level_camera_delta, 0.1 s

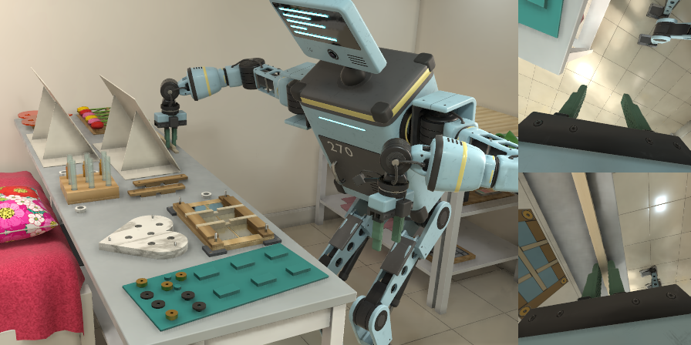R -308 709 2252, 0 100 1, 89 0 45, 13. L 317 640 1328, 0 100 0, 75 0 66, 62. Base. Camera 727, 1 34 94, 100 -3 0

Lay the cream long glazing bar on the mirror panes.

R500495500500500500487 L500500500500500500499 B500500500
